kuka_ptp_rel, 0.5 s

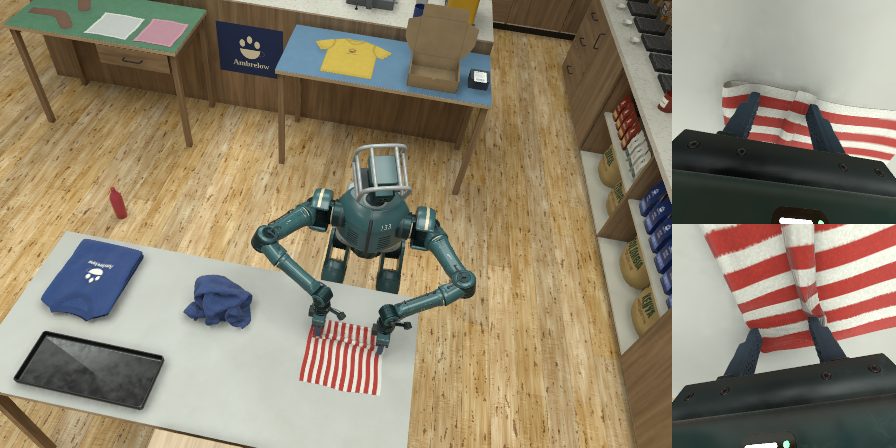R joints 107 32 -115 102 -79 71 -24, 453 -126 815, 2 0 -100, 100 -1 2, 59. L joints 100 31 -106 96 96 -77 -26, 479 120 815, 2 -1 -100, 100 2 2, 59. Torso joints 266. Base. Camera 1494 -4 2618, -66 -6 -75, -18 98 7

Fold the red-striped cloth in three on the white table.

R: PTP_REL {A1 -0.28, A2 -0.26, A3 0.12, A4 -1.16, A5 0.09, A6 0.03, A7 -0.83}
R: GRIP(68.4)
L: PTP_REL {A1 0.52, A2 -0.75, A3 -0.93, A4 -1.75, A5 1.39, A6 0.50, A7 -1.24}
L: GRIP(67.9)
